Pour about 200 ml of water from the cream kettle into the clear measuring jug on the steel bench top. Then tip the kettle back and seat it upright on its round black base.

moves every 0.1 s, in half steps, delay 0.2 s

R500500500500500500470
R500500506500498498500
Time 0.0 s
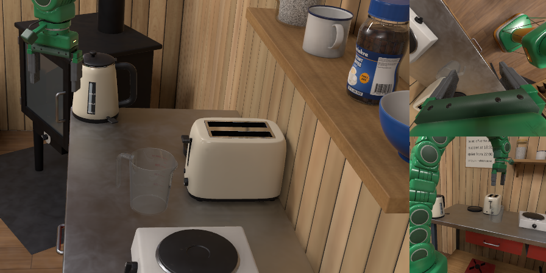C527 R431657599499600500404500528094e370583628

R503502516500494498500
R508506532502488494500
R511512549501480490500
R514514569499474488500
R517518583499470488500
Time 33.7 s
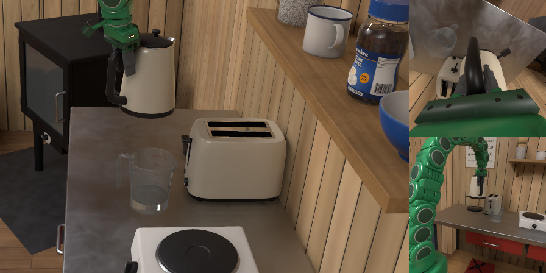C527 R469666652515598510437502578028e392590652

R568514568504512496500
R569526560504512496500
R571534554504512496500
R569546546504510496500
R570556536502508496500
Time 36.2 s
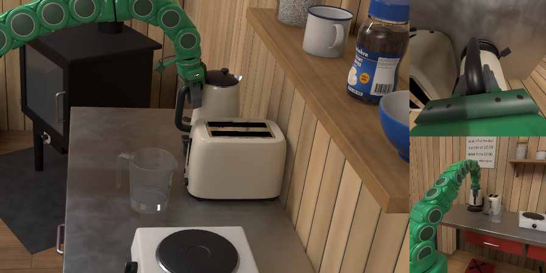C527 R516701686520598508460501591028e437628668

R498518504502500498500
R500520504
R502518502500500498500
R500516502
R500514502
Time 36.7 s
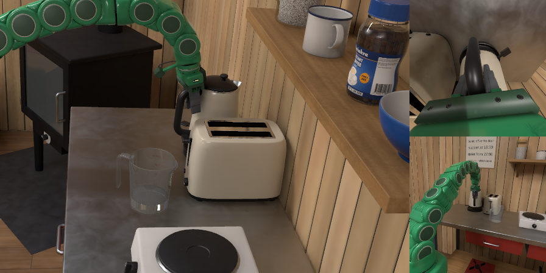C527 R516706686518598508460500592028e438630669

R500510502
R500502500
R500498500
hold
hold
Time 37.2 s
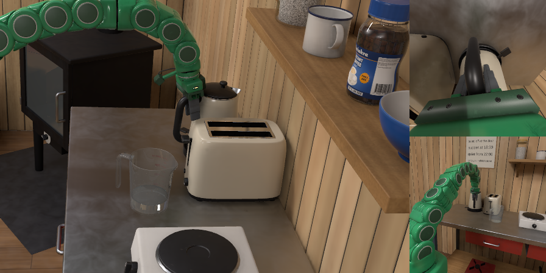C527 R516712686518598507460501592028e439633670

hold
hold
hold
hold
R502494502
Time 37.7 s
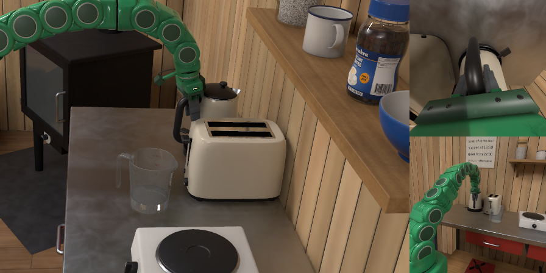C527 R516712686518598507460501592028e439633670

hold
R500494500
hold
hold
R500500500500500500536
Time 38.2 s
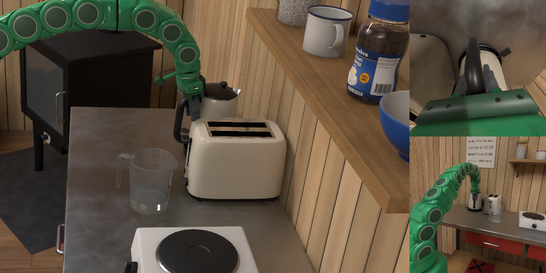C527 R516712687518598507460500592028e439633670

hold
hold
hold
hold
hold
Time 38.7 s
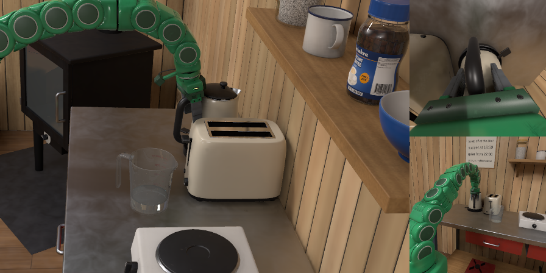C527 R516712687518598507460500592064e439633670

hold
hold
R498492498500500500530
R494482498
R488468495
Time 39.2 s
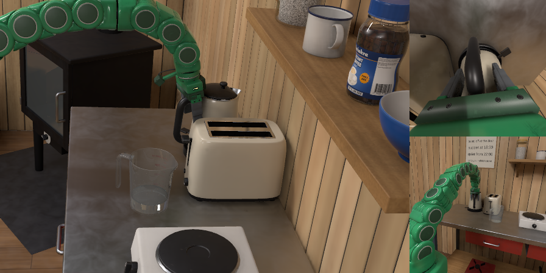C527 R516712687518598507460501592064e439633670

R482456493
R477446489502500496500
R473440487504500492500
R467444486507500488500
R467452486509500483500
